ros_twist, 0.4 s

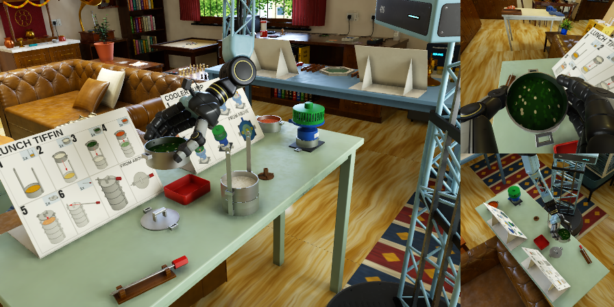R 721 93 248, 65 56 -52, 66 -75 2, 104, tips 0 -64 176, 30 45 178, 0 63 178, -30 62 178. Base. Camera 503 989 627, 6 -91 -41, -100 -5 -4

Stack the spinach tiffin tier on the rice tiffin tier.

twist: {linear: {x: -0.179, y: -0.154, z: 0.087}, angular: {x: 0.00, y: 0.01, z: 0.38}}
gripper: {position: 0.089}
thumb: {thumb_x: 0.000, thumb_y: 0.000, thumb_z: 0.000}
index: {index_x: 0.000, index_y: 0.000, index_z: 0.000}
middle: {middle_x: 0.000, middle_y: 0.000, middle_z: 0.000}
ring: {ring_x: 0.000, ring_y: 0.000, ring_z: 0.000}
cmd_vel: {linear: {x: 0.000, y: 0.000}, angular: {z: 0.000}}
